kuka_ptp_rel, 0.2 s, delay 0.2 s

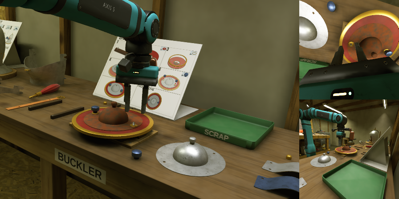R joints -25 -10 111 0 79 -19, 504 205 96, 0 -1 -100, -70 72 0, 35. Camera 58 -403 342, 61 74 -28, 79 -61 7

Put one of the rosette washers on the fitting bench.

PTP_REL {A1 -0.03, A2 0.10, A3 0.01, A4 -0.07, A5 0.03, A6 0.27}
